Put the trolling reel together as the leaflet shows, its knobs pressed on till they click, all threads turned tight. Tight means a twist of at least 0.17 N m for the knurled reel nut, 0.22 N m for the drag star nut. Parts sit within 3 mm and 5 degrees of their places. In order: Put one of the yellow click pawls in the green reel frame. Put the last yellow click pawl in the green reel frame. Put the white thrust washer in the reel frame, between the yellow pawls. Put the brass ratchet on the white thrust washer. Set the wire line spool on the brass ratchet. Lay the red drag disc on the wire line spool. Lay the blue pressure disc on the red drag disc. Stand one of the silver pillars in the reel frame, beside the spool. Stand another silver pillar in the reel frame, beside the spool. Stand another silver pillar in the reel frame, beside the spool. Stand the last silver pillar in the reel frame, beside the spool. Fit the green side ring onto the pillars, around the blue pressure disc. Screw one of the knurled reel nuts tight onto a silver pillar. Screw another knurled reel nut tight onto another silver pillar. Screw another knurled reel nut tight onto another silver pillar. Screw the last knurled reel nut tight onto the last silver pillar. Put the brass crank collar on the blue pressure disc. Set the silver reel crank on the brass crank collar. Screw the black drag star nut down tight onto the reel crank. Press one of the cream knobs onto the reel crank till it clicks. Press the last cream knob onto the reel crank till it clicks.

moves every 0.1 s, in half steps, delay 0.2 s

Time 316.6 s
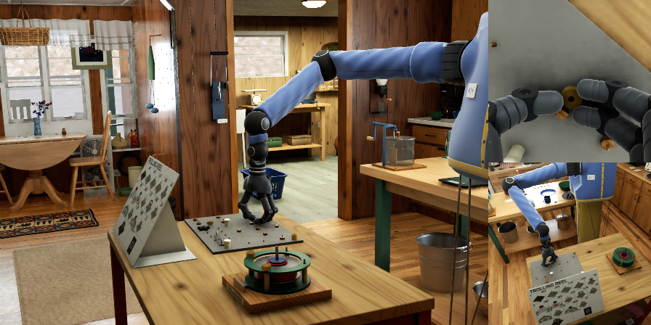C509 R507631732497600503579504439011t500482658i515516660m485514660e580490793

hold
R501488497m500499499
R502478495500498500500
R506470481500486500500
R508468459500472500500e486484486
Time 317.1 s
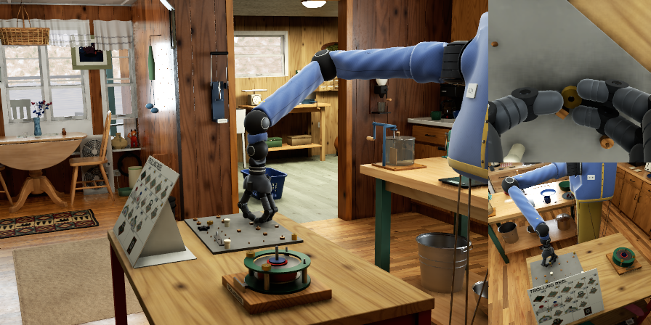C509 R507629732497600503580504440010t500482658i515516660m485513660e581490793

R510472428502448499500e466478466
R514478405503428497500e452480452
R515480392503420497500e448480445
R517480389500418496500t500501500e448480440
R517480391500418496500t500502500e449478438
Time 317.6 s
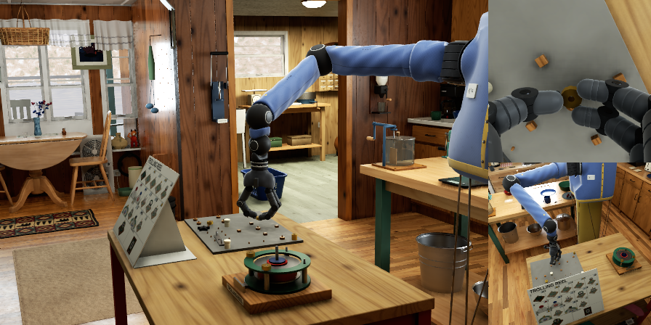C509 R509623713497600502599503486010t500482658i515516660m485513659e572484784

R519478391501416497500
R518478389501416497500t500503499i500496498
R518480389500416496500
R517480389499418496500e450478418
R517480389499418498500e455476419
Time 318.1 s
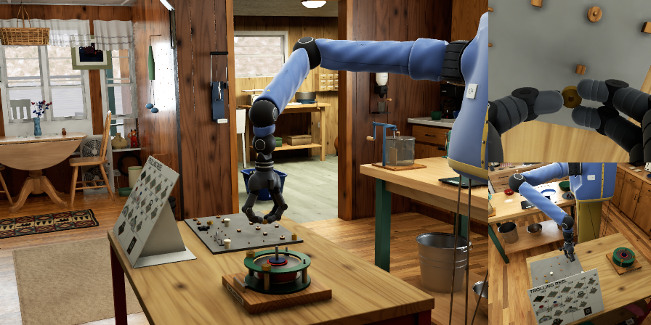C509 R513619684499600502581499559010t500482659i515516660m485513659e558478765

R517480391499416498500e459478417
R517480391499416496500e462480416
R515476390497418497500e465476413
R518480389497418499500e468474407
R519480391497418499500e471476404
